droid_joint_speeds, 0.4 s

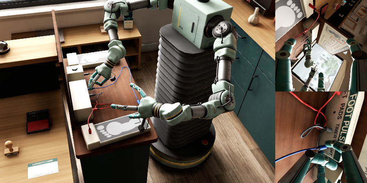R joints 85 22 -113 95 48 -67 146, 651 -68 43, 71 11 -69, 65 -47 60, 31, tips 0 29 102, 18 10 147, -19 10 147. L joints 49 48 -26 73 -87 81 -20, 630 285 231, 44 -85 -28, 86 30 42, 142, tips 0 82 147, 71 -41 147, -71 -41 147. Torso joints 408. Base. Camera 1048 1059 1122, -38 -62 -68, -87 50 3

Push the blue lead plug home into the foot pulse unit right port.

[-0.03, 0.01, -0.01, 0.10, -0.04, -0.11, 0.12, 0.78, 0.000, 0.000, 0.000, 0.000, 0.000, 0.000, 0.000, 0.000, 0.000, -0.01, 0.00, 0.00, -0.01, 0.00, 0.00, -0.01, 0.00, 0.000, 0.000, 0.000, 0.000, 0.000, 0.000, 0.000, 0.000, 0.000, 0.005, 0.000, 0.000, 0.000]
